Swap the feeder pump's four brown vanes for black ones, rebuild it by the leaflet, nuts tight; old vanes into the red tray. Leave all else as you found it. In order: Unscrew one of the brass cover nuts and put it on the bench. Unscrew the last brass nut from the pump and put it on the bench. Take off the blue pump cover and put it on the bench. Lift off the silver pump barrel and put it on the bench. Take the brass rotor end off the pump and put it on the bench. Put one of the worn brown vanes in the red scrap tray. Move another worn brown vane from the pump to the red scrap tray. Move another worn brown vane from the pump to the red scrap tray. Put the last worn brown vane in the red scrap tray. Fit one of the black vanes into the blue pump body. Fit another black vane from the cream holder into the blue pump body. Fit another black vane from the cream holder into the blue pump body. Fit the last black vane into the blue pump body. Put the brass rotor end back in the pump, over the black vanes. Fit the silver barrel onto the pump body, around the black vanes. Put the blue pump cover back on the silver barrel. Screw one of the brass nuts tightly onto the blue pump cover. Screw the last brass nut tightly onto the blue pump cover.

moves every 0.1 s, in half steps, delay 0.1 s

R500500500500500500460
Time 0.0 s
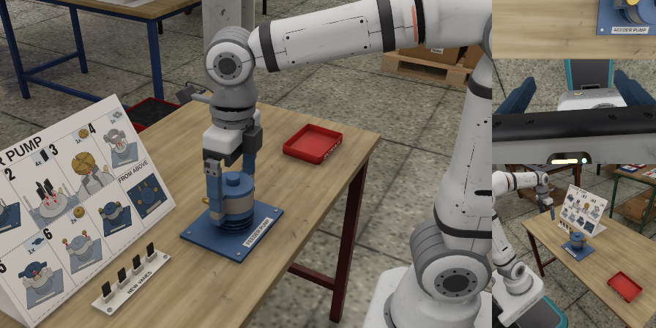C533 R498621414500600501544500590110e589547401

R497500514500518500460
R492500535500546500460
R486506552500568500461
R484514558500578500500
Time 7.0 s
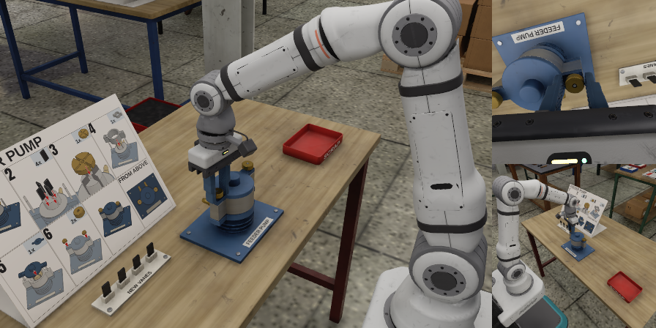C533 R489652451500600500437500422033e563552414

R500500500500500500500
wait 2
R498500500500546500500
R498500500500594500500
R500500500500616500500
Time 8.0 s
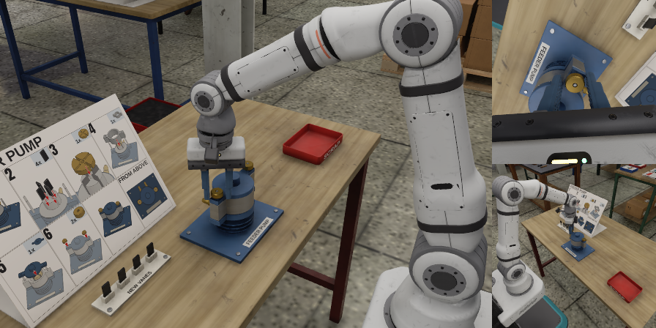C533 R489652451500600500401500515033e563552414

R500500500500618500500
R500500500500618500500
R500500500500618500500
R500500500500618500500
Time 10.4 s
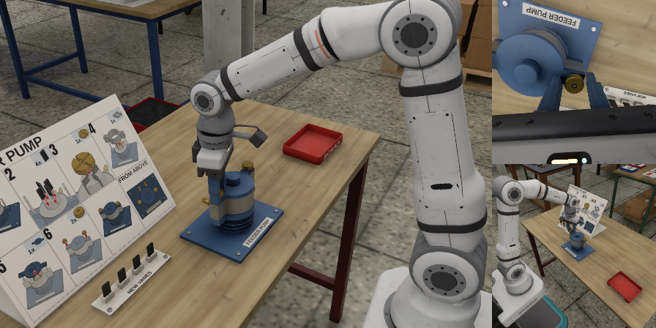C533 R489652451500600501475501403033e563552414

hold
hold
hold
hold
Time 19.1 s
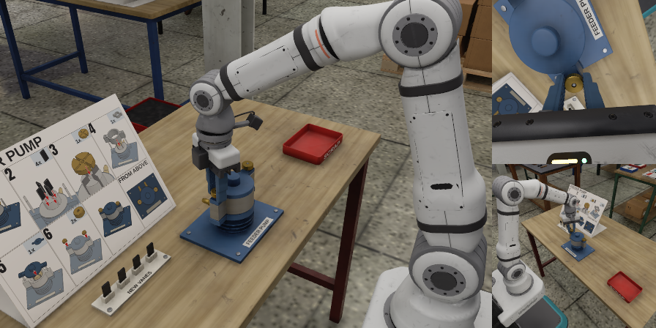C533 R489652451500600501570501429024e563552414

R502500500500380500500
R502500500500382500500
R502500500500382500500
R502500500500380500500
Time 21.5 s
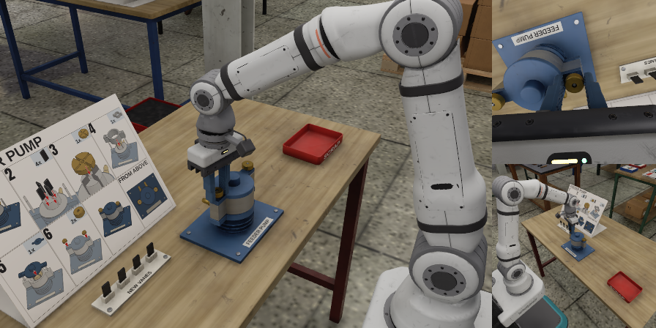C533 R489652451500600500436500423033e563552414

hold
hold
hold
R500500500500546502500
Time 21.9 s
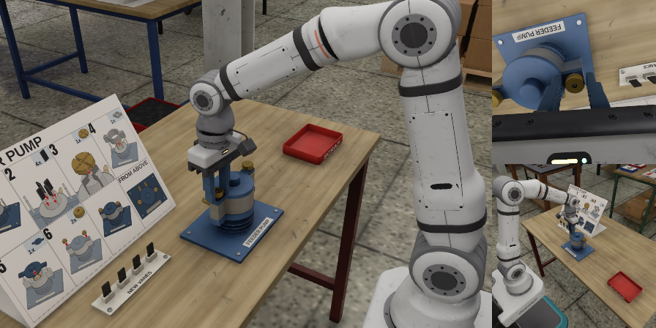C533 R489652451501600501437501422033e563552414

R500500500500594502500
R502500500500616500500
R500498500500618500500
R500500500500618500500
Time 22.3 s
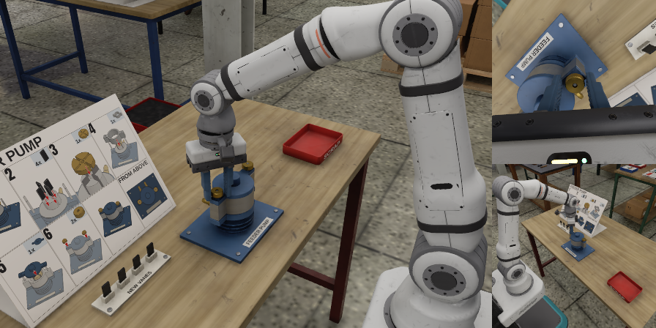C533 R489652451500600500401500484033e563552414

R500500500500618500500
R500500500500618498500
R500500500500618498500
R500500500500618500500
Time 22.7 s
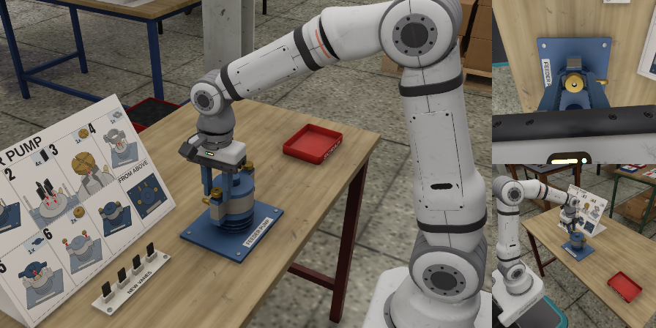C533 R489652451500600501422500563033e563552414

R500500500502618500500
R500498500500618500500
R500498498500616500500
R500500500500618500500
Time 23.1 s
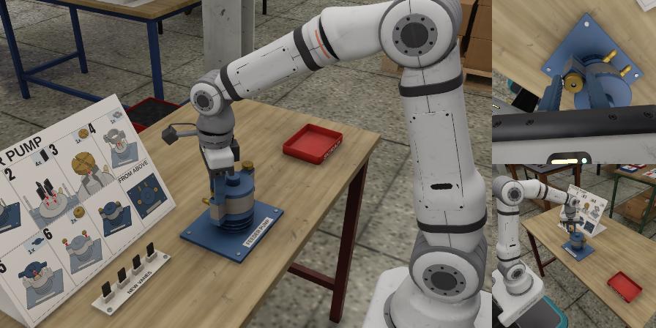C533 R489652451500600501494499600033e563552414

R500500500500618500500
R500500500500618500500
R500500500500618500500
R500500500500618500500
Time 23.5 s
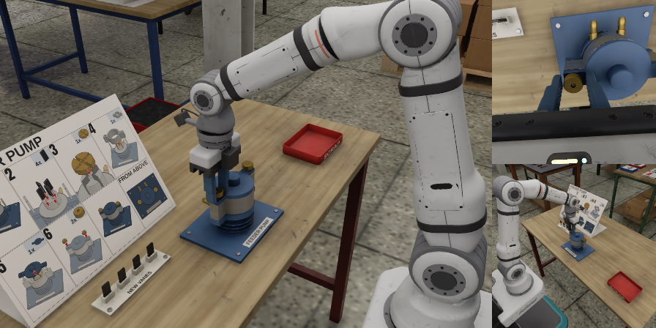C533 R489652451500600501570499571033e563552414

R500500500500618500500
R502500500500618500500
R500498500502616500500
R500498500502616500500
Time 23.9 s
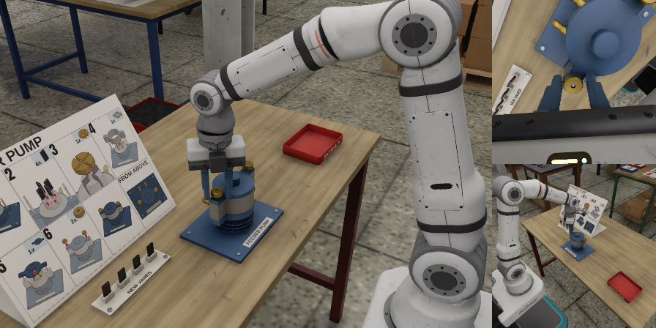C533 R489652451500600501600500495033e563552414

R500500500500618500500
R500500500500618500500
R500500500500618500500
R500500498502618500500
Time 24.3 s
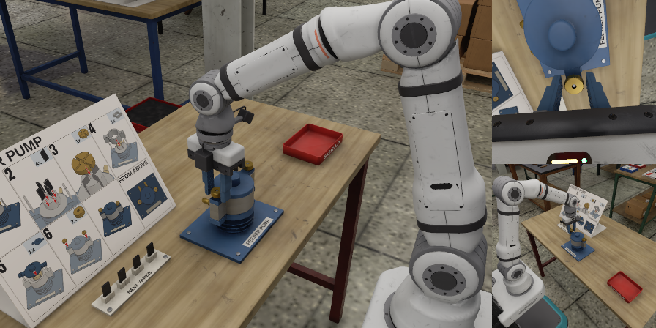C533 R489652451501600501564500423033e563552414

R502500500502618500500
R500500500500618502500
R500500500500610502500
R500498500500572500500
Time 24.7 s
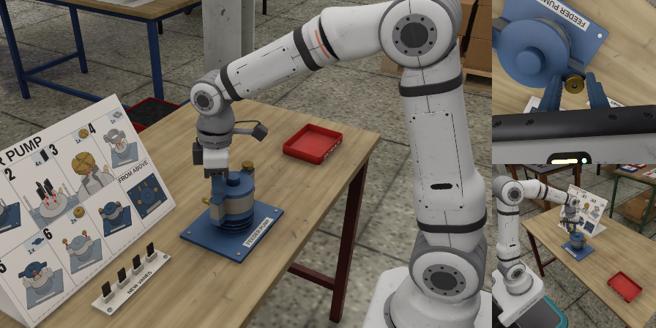C533 R489652451500600500487500401033e563552414

hold
R500500500
R500500500500500500467
hold
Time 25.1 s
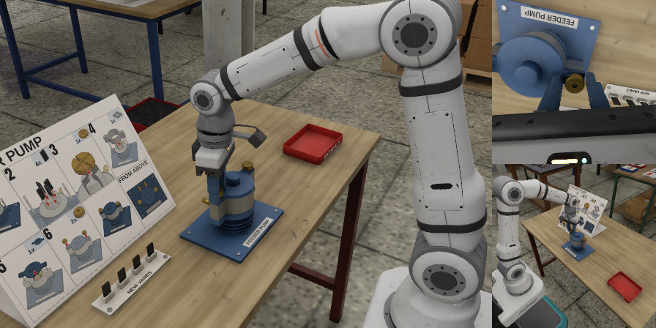C533 R489652451500600501474501403033e563552414

R500500500
hold
hold
hold
R502500500500492500500
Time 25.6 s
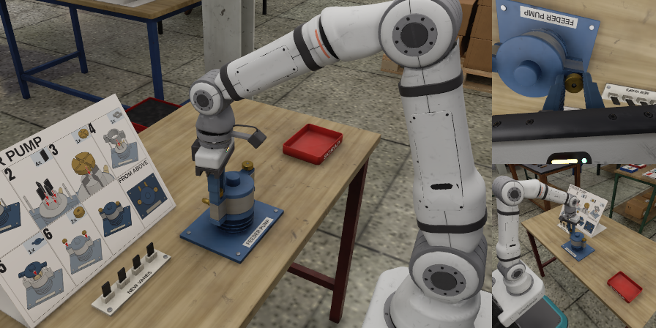C533 R489652451500600501474501403024e563552414

R502500500500452500500
R502500500500410500500
R502500500500388500500
R502500500500382500500
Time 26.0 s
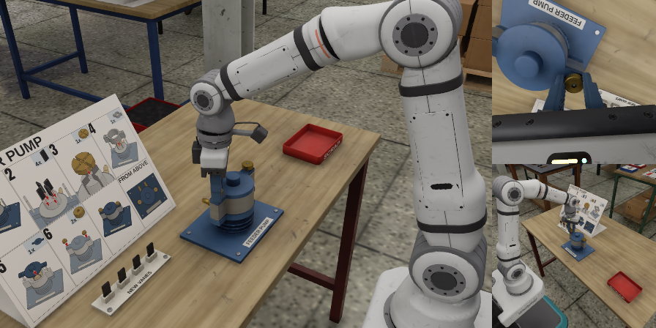C533 R489652451500600501515501401023e563552414

R502500500500382500500
R502500500500382500500
R502500500500382500500
R502500500500380500500
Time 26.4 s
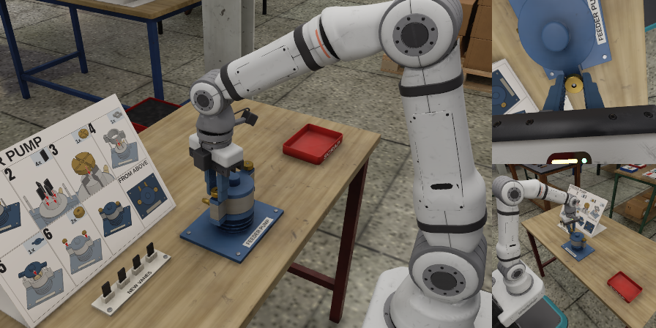C533 R489652451500600501583501445023e563552414

R502500500500380500500
R502502500500382500500
R502502500500382498500
R502502500500382498500
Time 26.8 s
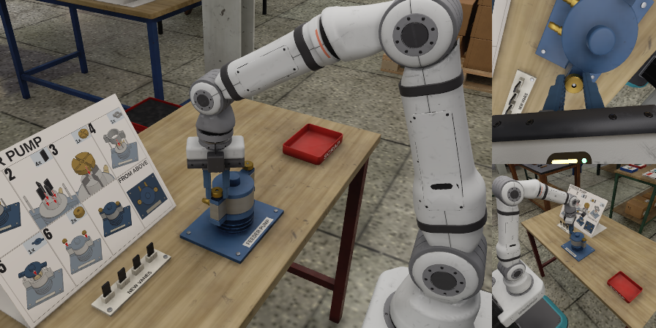C533 R489652451500600501597500525023e563552414

R502502500500382500500
R502502500500382498500
R502502500500382498500
R502502500500380498500
